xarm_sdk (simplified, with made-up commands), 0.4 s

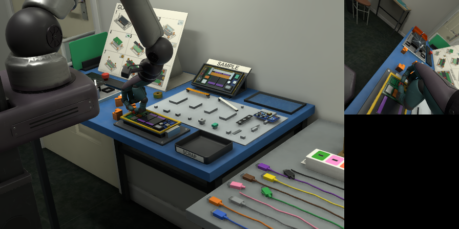R 387 163 27, -4 -2 -100, -11 99 -2, 1, tips 18 34 107, 19 57 108, 7 45 63, -10 42 56, -22 42 51. Base. Camera -308 -952 617, 54 73 -42, 78 -63 -8
arm.set_servo_cartesian([387.2, 163.2, 27.1, -178.9, -2.2, -173.6])
arm.set_gripper_position(13)
arm.move_thumb(17.7, 34.5, 106.7)
arm.move_index(18.7, 56.8, 107.7)
arm.move_middle(6.7, 45.1, 62.7)
arm.move_ring(-9.9, 42.2, 55.9)
arm.move_little(-21.8, 42.0, 50.9)
base.move(0.0, 0.0, 0.0)

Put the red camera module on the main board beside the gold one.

arm.set_servo_cartesian([387.4, 162.9, 22.5, -178.9, -2.2, -173.6])
arm.set_gripper_position(0)
arm.move_thumb(18.6, 41.4, 103.4)
arm.move_index(19.3, 51.2, 104.7)
arm.move_middle(6.8, 45.1, 62.6)
arm.move_ring(-10.0, 42.4, 55.8)
arm.move_little(-21.4, 42.0, 50.7)
